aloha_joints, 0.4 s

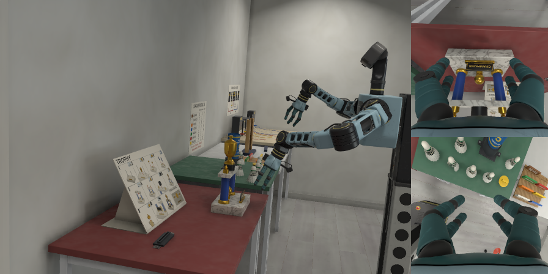R joints 49 76 -28 126 74 -99 107, 455 -345 364, 41 -11 -91, 33 -91 25, 48, tips 19 -32 131, 19 32 131, -19 33 131, -19 -33 131. L joints 55 61 -75 109 -131 64 144, 523 261 136, 43 0 -91, -1 100 -1, 101, tips 19 59 131, 19 -59 131, -19 -59 131, -19 59 131. Torso joints 729. Base. Camera 317 2115 587, 25 -96 -14, -96 -26 6
[0.966, 1.063, -1.301, 1.894, -2.279, 1.123, 2.515, 0.91, 0.019, 0.059, 0.131, 0.019, -0.059, 0.131, -0.019, -0.059, 0.131, -0.019, 0.059, 0.131, 0.852, 1.334, -0.490, 2.191, 1.284, -1.723, 1.862, 0.43, 0.019, -0.032, 0.131, 0.019, 0.032, 0.131, -0.019, 0.033, 0.131, -0.019, -0.033, 0.131, 0.729, 0.000, 0.000, 0.000]

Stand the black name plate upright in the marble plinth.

[0.932, 1.254, -1.273, 2.228, -2.303, 1.218, 2.644, 0.91, 0.019, 0.059, 0.131, 0.019, -0.059, 0.131, -0.019, -0.059, 0.131, -0.019, 0.059, 0.131, 0.854, 1.328, -0.492, 2.187, 1.280, -1.727, 1.861, 0.44, 0.019, -0.033, 0.131, 0.019, 0.032, 0.131, -0.019, 0.033, 0.131, -0.019, -0.033, 0.131, 0.729, 0.000, 0.000, 0.000]
